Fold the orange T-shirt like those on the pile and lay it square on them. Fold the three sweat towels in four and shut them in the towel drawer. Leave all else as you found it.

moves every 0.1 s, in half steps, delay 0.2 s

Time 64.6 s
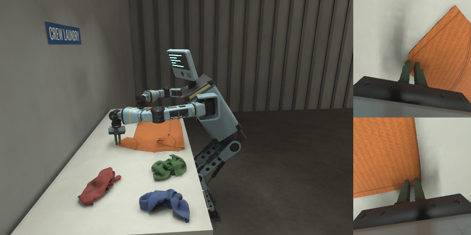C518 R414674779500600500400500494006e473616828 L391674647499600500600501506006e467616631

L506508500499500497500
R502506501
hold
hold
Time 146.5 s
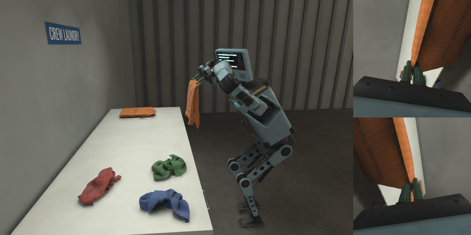C518 R527573727418557491443418494008e569571802 L532573677419558492557582506008e575561607

B516471499
B516469499
B517467499
B517466498
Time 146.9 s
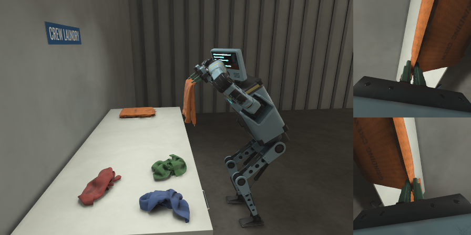C518 R520573739418557492443418494008e562571815 L524573689419558492557582506008e567561620

B518465498
B519465499
B519464499
B519463499
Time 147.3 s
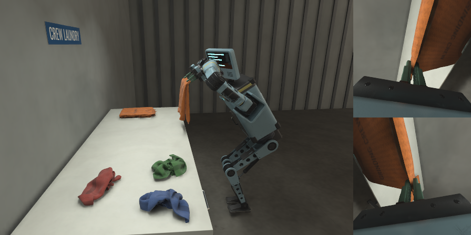C518 R511573755418557492443418495008e554571830 L516573705419558493557582506008e557561635

B520462498
B520461498
B521461498
B521461499
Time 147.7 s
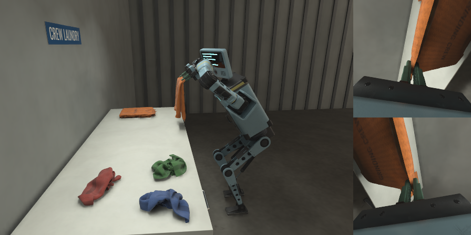C518 R502573772418557492443418495008e545571847 L506573722419558493557582505008e548561652

B521460499
B520460499
B520460498
B521461498
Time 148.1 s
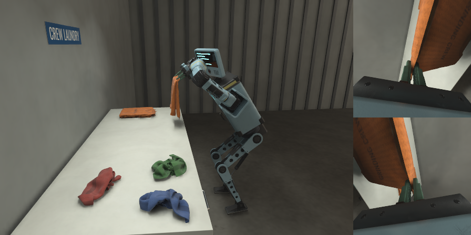C518 R492573790418557493443418495008e535571865 L496573740419558493557582505008e537561669

B521461499
B520461499
B520461498
B520462498
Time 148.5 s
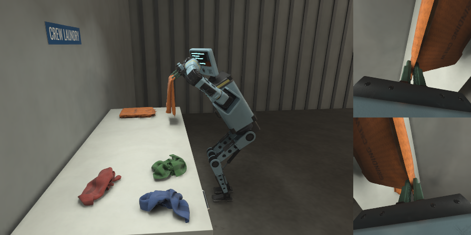C518 R482573808418557493443418495008e526571882 L486573758419558494558582505008e527561687

B520463499
B519464499
B518465499
B518466499
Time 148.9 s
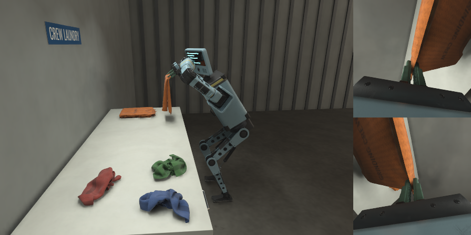C518 R473573825418557493443418496008e517571899 L477573775419558494558582505008e517561704

B517467498
B517468498
B516469499
B515470499
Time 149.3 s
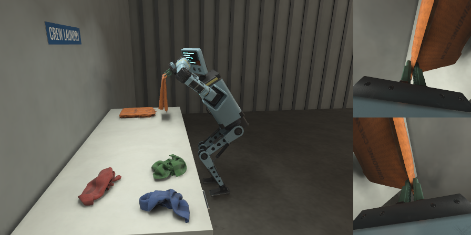C518 R465573840418557494443418496008e509571914 L468573790418558495557582504008e509561719

B514472499
B514474499
B513476499
B512478499
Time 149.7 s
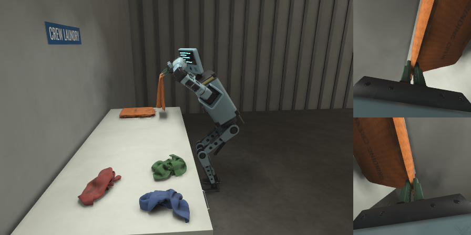C518 R458573853418557494443418496008e503571927 L462573803418558495557582504008e502561731

B511479499
B510481500
B508483500
B507485499
